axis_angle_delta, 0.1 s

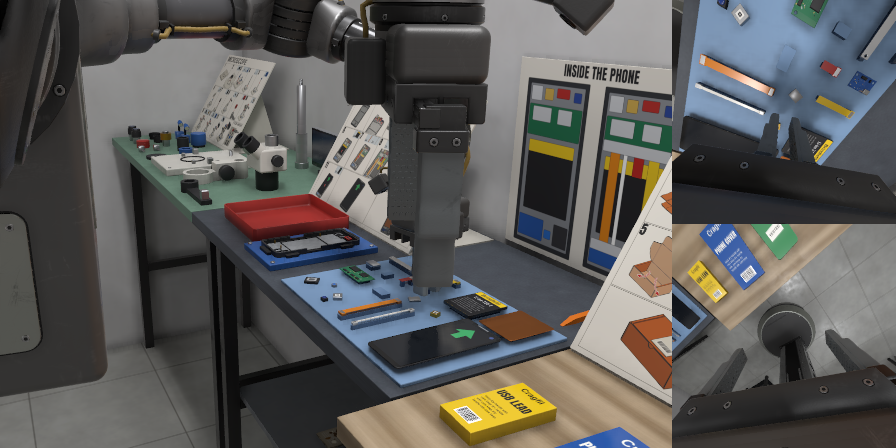R 318 -162 1062, 0 0 -100, -31 -95 0, 110. L 561 257 825, 0 0 -100, 94 34 0, 16. Base. Camera 135 -508 1188, 34 89 -30, 94 -35 1

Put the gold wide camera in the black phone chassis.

right position: 0.0 0.1 0.0; rotation: -0.63 0.77 -0.09 0.1
left position: 0.1 -1.8 -0.5; rotation: 0.00 0.00 1.00 6.0
base: 0.0 0.0 0.0
